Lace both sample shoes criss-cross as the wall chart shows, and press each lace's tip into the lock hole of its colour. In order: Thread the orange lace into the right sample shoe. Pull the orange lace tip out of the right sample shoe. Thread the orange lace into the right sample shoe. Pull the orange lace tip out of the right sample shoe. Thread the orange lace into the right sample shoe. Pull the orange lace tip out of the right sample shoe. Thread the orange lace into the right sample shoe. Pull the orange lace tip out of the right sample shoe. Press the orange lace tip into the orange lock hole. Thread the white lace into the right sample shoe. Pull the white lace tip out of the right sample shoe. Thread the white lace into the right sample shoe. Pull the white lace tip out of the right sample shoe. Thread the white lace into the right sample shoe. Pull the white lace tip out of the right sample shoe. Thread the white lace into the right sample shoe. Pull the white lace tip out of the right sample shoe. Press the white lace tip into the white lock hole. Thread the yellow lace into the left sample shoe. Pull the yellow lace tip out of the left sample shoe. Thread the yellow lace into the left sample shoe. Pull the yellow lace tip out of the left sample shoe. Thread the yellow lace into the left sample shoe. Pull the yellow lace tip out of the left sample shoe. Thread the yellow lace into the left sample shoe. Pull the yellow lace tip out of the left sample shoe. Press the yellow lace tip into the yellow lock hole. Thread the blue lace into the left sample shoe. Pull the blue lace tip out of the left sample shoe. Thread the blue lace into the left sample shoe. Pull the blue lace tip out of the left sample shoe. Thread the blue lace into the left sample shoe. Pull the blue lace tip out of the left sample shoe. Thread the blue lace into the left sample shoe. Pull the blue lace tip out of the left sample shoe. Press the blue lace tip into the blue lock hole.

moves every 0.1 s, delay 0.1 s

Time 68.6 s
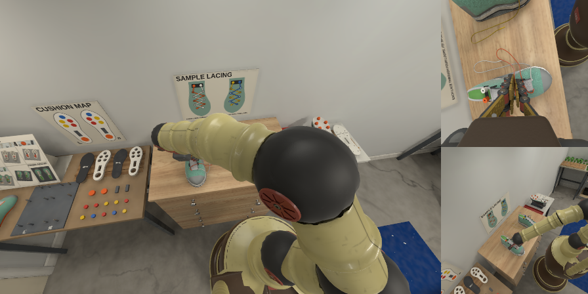C554 R468660354521593530502531405002e523541275

R498503501
R496501500
R496500500
R496500499
R496500499
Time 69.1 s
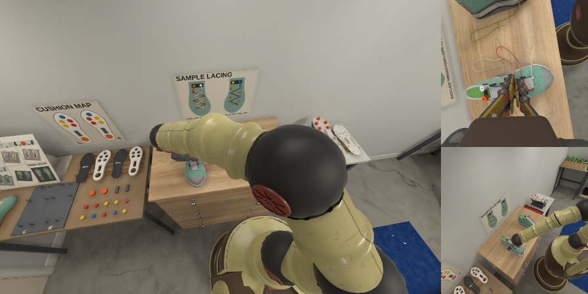C554 R466661354521593530502530405002e521542276

R496500499
R496500500
R496500499
R496500499
R496500499
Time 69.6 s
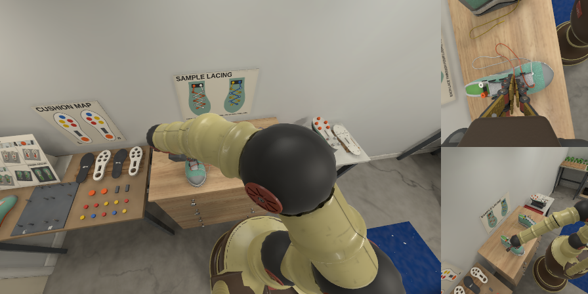C554 R463662354521593530502531405002e519542277

hold
hold
hold
R501499499500500500514
R501499499500500500510
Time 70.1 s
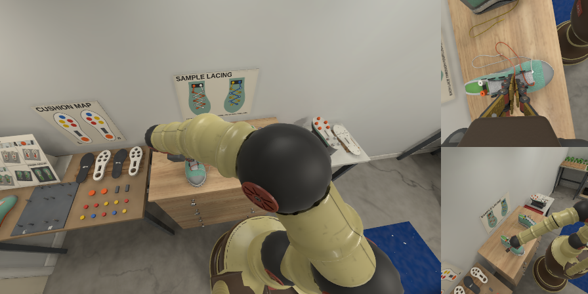C554 R462662354522593530502531405002e518542278

hold
hold
hold
hold
hold
